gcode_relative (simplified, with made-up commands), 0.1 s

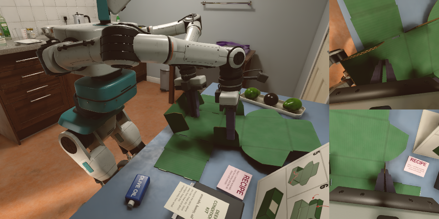R 614 -105 58, 17 -1 -99, -1 -100 1, 3. L 451 56 17, 26 -6 -96, 94 -22 27, 11. Base. Camera 610 -674 438, -34 81 -48, 92 39 1

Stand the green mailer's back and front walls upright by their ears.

T1 G91 G1 X-8.2 Y0.2 Z4.1 A0.1 B-0.3 C0.0 S4.5
T2 G91 G1 X0.0 Y0.0 Z0.0 A0.0 B0.0 C0.0 S10.5
